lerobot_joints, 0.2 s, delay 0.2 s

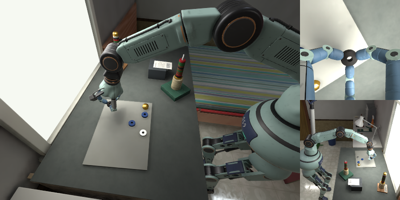R joints -7 57 52 -2 50 60, 696 89 74, 20 2 -98, 60 -79 11, 26, tips 0 -22 132, 18 10 132, -18 10 132. Torso joints 263. Base. Camera 445 460 573, 12 -66 -74, -97 -24 5
{"j1.pos": -7.1, "j2.pos": 57.1, "j3.pos": 52.3, "j4.pos": -1.5, "j5.pos": 50.5, "j6.pos": 60.2, "grip.pos": 18, "thumb_x.pos": 0.0, "thumb_y.pos": -21.7, "thumb_z.pos": 131.6, "index_x.pos": 17.6, "index_y.pos": 9.7, "index_z.pos": 132.0, "middle_x.pos": -18.3, "middle_y.pos": 10.0, "middle_z.pos": 131.6, "t1.pos": 263.2, "forward.pos": 0.0, "left.pos": 0.0, "turn_left.pos": 0.0}

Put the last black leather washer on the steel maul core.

{"j1.pos": -3.3, "j2.pos": 41.2, "j3.pos": 74.1, "j4.pos": -1.0, "j5.pos": 45.1, "j6.pos": 60.6, "grip.pos": 8, "thumb_x.pos": 0.0, "thumb_y.pos": -15.6, "thumb_z.pos": 128.2, "index_x.pos": 8.3, "index_y.pos": 4.1, "index_z.pos": 125.8, "middle_x.pos": -8.8, "middle_y.pos": 5.1, "middle_z.pos": 125.7, "t1.pos": 263.2, "forward.pos": -0.2, "left.pos": -0.2, "turn_left.pos": 0.0}
